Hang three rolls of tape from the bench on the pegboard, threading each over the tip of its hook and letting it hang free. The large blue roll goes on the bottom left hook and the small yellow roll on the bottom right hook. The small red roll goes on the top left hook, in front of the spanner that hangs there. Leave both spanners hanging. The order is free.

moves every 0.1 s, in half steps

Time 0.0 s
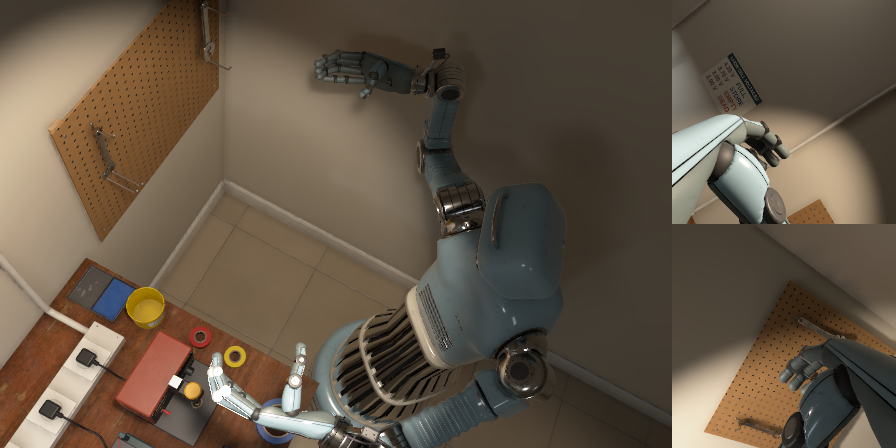C564 R550761455428492431432528568108t516523626i525655627m507655627r489656622l472656603e626828453 L512743299485491598599494514108t516477626i525345627m507345627r489344622l472344603e583816268

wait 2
Rr500488503l500497502
Rr499453501l502470515
Ri501500500r500422477l507429508
Rr502427450l509414472
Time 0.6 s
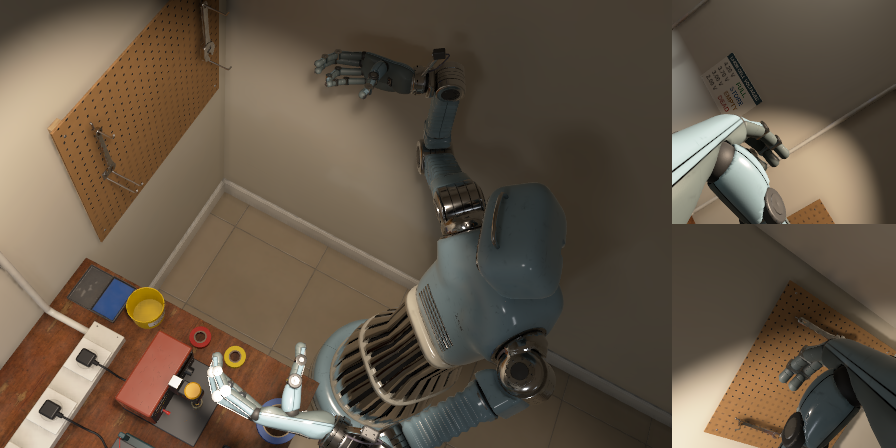C564 R550761455428492431432528568108t516523626i525655627m507655627r488604621l475619618e626828453 L512743299485491599599494514108t516477626i525345627m507345627r489344622l472344603e583816268

Rr502459454l504443448
Rr501488475l502479459
Rr501499495l500498480
Rt500499499r501499497
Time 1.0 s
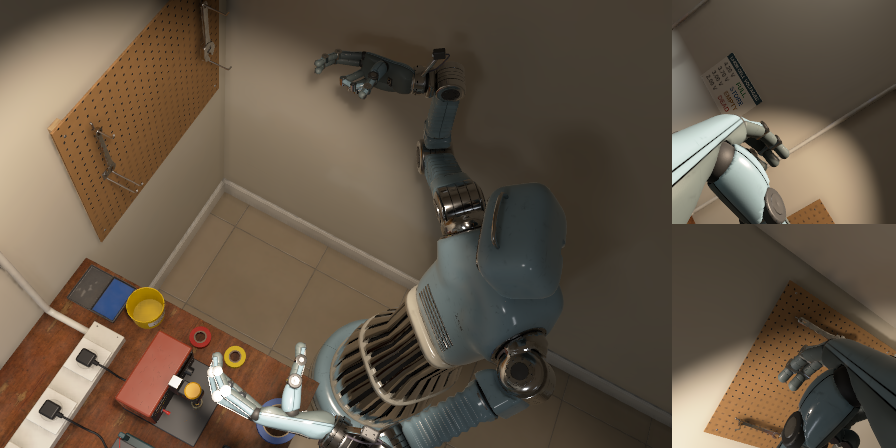C564 R550761455428492431432528568108t516523627i526655627m507655627r490564575l479561568e626828453 L512743299485491599599494514108t516477626i525345627m507345627r489344622l472344603e583816268

Rt500500499r500499497l501501496
R500504500l501500498 L500504500
R500514500t500499500e519510501 L500514500e505514488
R499526498e530518504 L500528500e507526481
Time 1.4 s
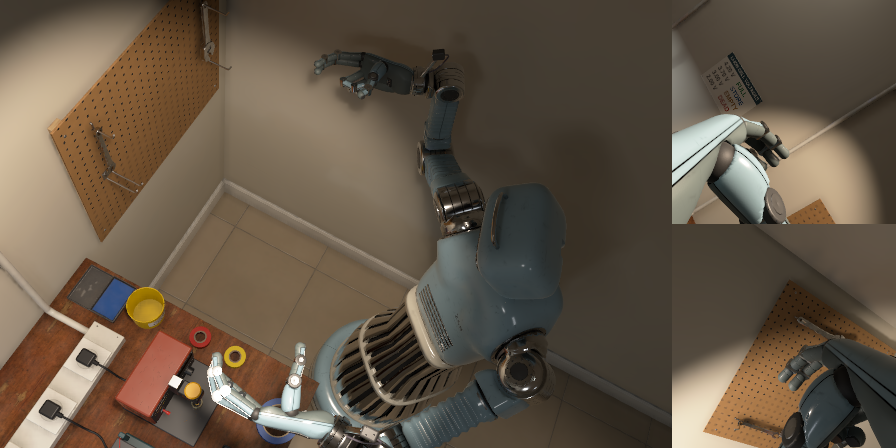C564 R550763455428492431432528568108t516525626i526655627m507655627r490563572l479561563e628829453 L512744299485491599599494514108t516477626i525345627m507345627r489344622l472344603e584817267

R501536498e530530502 L501540498e507538481
R500546500e527538494 L499548498e508546483
R500554500e526544490 L499554498e510550485
R500550500e521540494 L500548500e505546488
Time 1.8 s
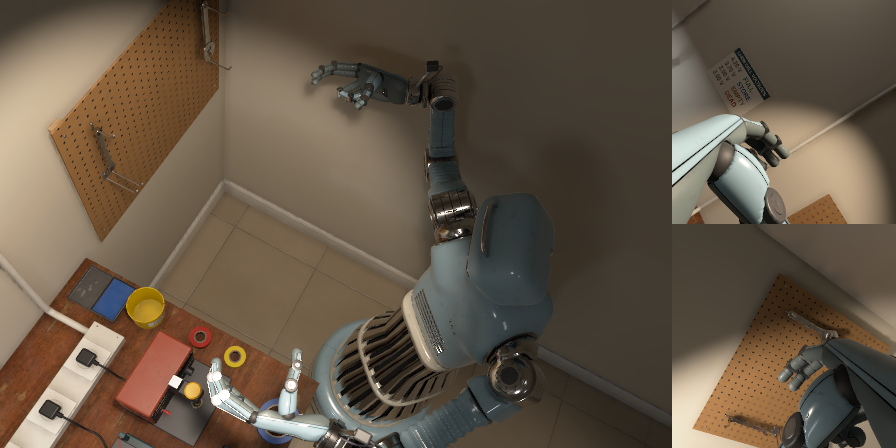C564 R550773455428492431432528568108t516523626i526655627m507655627r490563572l479561563e634837452 L511755299485491598599493514108t516477626i525345627m507345627r489344622l472344603e586827263

R500542500e516536499 L500540500e501542489
R500542500e516536497 L500542500e501542489
R500542500e515536495 L500544500e501542489
R502540499e514534498 L501542498e501542489
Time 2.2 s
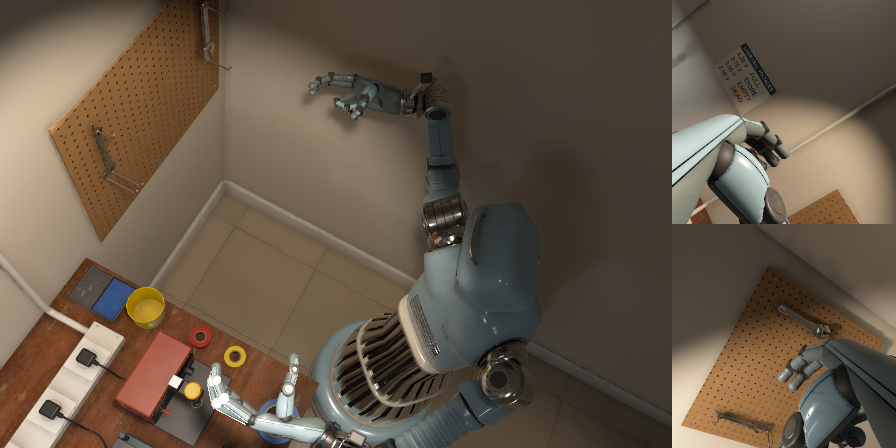C564 R550782455428492431432528568108t516523626i526655627m507655627r490563572l479561563e637845451 L511764299485491598599494514108t516477626i525345627m507345627r489344622l472344603e586836261

R502540499e514532498 L501538498e499540488
R500540500e514534498 L500540500e499540488
R500542500e515534495 L501542502e500542487
R502542499e519532494 L502540499e500540485
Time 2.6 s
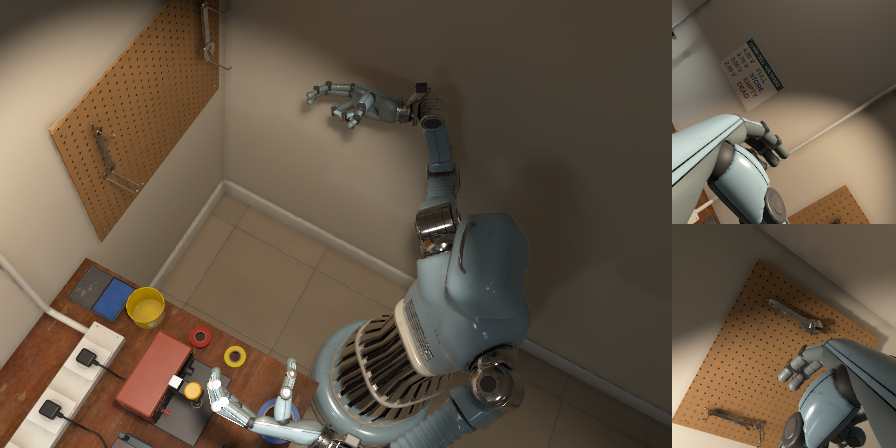C564 R550791455428492431432528568108t516523626i526655627m507655627r490563572l479561563e641853450 L511774299485491598599494515108t516477626i525345627m507345627r489344622l472344603e586846258

R502538499e522528496 L502538499e499538484
R502532501e521522500 L502532499e497532482
R502522501e521512500 L502520499e497522482
Re520500498 L502506501e500506487
